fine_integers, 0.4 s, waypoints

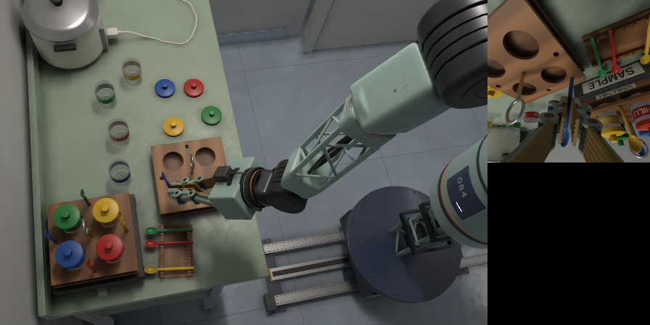R 919 -120 132, 64 -32 -70, 58 79 17, 6. Camera 966 273 1267, -18 -36 -92, -97 20 12
91913,-11962,13181,8110,21981,-1102,646

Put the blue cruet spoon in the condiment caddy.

93461,-15967,12782,7555,18818,-4171,433
